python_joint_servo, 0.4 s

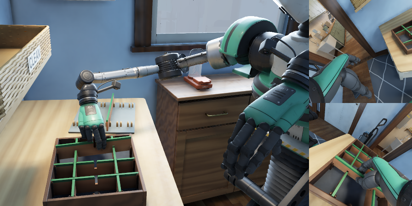R joints 55 53 -43 68 106 -82 -73, 531 -318 69, -7 11 -99, 24 97 9, 0, tips 16 37 124, 25 53 125, 9 52 125, -10 43 56, -22 41 51. L joints 95 69 -64 136 72 -91 63, 422 189 292, 0 -1 -100, -100 0 0, 96, tips 15 12 123, 21 -106 124, 4 -106 125, -13 -107 122, -28 -104 102. Torso joints 234. Camera 800 483 569, -46 -80 -38, -87 49 4
right.servo_j([0.962, 0.927, -0.757, 1.181, 1.849, -1.426, -1.281])
right.gripper.move(0.000)
right.move_thumb(0.016, 0.037, 0.124)
right.move_index(0.025, 0.053, 0.125)
right.move_middle(0.009, 0.052, 0.125)
right.move_ring(-0.010, 0.043, 0.056)
right.move_little(-0.022, 0.041, 0.051)
left.servo_j([1.656, 1.212, -1.124, 2.368, 1.265, -1.581, 1.105])
left.gripper.move(0.096)
left.move_thumb(0.015, 0.012, 0.123)
left.move_index(0.021, -0.106, 0.124)
left.move_middle(0.004, -0.106, 0.125)
left.move_ring(-0.013, -0.107, 0.122)
left.move_little(-0.028, -0.104, 0.102)
torso.move(0.234)

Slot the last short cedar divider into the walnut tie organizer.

right.servo_j([0.949, 0.917, -0.759, 1.167, 1.844, -1.414, -1.302])
right.move_thumb(0.016, 0.066, 0.111)
right.move_index(0.021, 0.040, 0.119)
right.move_middle(0.005, 0.038, 0.117)
right.move_ring(-0.011, 0.043, 0.056)
right.move_little(-0.021, 0.041, 0.051)
